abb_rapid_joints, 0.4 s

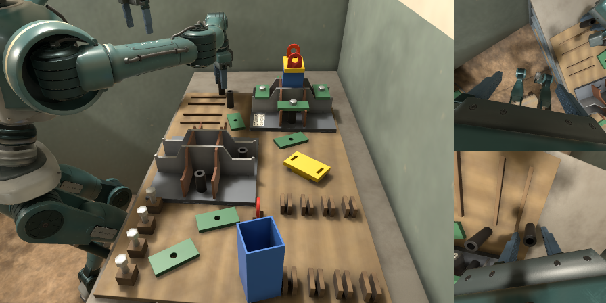R joints 85 11 -91 55 -93 86 64, 585 -76 58, 0 -1 -100, 33 94 -1, 44. L joints 113 33 -88 104 -68 99 -107, 404 102 266, 0 0 -100, 0 -100 0, 110. Torso joints 320. Base. Camera -110 -890 549, 52 61 -60, 73 -68 -5
T_ROB_R: MoveAbsJ [85.4,11.0,-91.4,55.1,-92.8,85.9,63.6], vmax, fine, tool0;
T_ROB_R: g_MoveTo 43.9;
T_ROB_L: MoveAbsJ [112.9,32.6,-88.4,103.7,-67.8,98.7,-106.8], vmax, fine, tool0;
T_ROB_L: g_MoveTo 110.0;
Set_torso [320.2];
Set_base [0.0,0.0,0.0];

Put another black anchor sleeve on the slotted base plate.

T_ROB_R: MoveAbsJ [85.3,11.0,-91.4,55.0,-92.9,85.8,63.6], vmax, fine, tool0;
T_ROB_R: g_MoveTo 0.0;
